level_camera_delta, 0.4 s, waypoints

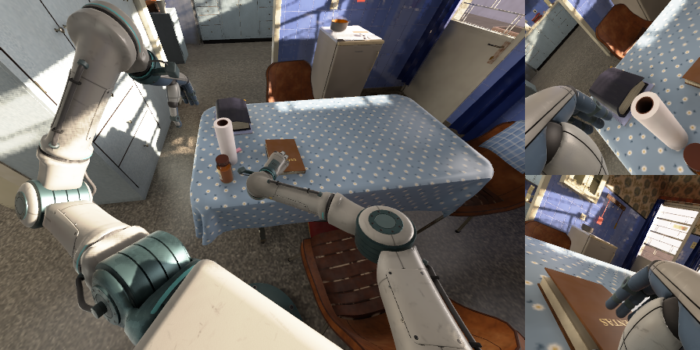R 52 560 506, 10 81 58, 54 -53 65, 47, tips 16 16 122, 21 78 123, 4 78 123, -12 79 119, -28 80 107. L -215 279 449, 0 100 0, -17 0 -99, 92, tips 15 6 122, 21 -100 120, 4 -101 123, -12 -102 119, -28 -99 100. Camera 1364, 0 79 62, 100 0 0

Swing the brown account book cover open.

R515468501492509512498t499502500r500500500l500500500 L500500500500500500501t500500500i500500500m500500500r500500500l500500500
